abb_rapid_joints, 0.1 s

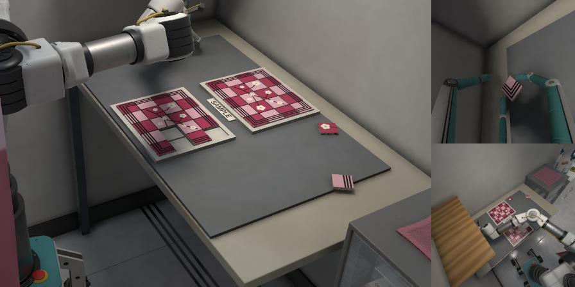R joints 101 -14 -111 74 51 -32 -119, 656 458 48, 41 64 -64, -34 -54 -77, 65, tips 0 -39 200, 34 19 199, -34 19 199. Torso joints 214. Base. Camera 88 -1283 922, 30 76 -58, 94 -33 6
MoveAbsJ [100.9,-14.4,-111.1,74.3,50.6,-32.5,-118.8], vmax, fine, tool0;
g_MoveTo 64.9;
Set_thumb [0.0,-38.8,199.5];
Set_index [33.8,19.5,199.3];
Set_middle [-33.7,19.0,199.2];
Set_torso [214.0];
Set_base [0.0,0.0,0.0];

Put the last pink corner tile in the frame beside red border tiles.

MoveAbsJ [100.4,-14.6,-111.2,73.8,50.0,-32.1,-118.7], vmax, fine, tool0;
g_MoveTo 65.3;
Set_thumb [0.0,-38.7,199.5];
Set_index [34.5,19.4,199.3];
Set_middle [-33.3,19.7,199.2];
Set_base [0.0,-0.2,0.0];
